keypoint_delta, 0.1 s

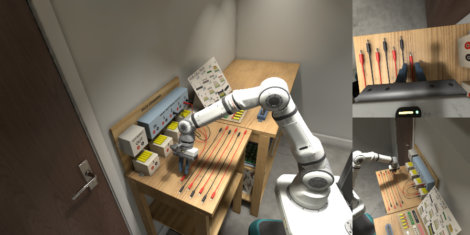R -56 773 714, -18 94 -29, -85 0 53, 21. Base. Camera 821, -7 55 83, 99 12 0

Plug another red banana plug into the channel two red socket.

R499504499502500501501500500 B500500500
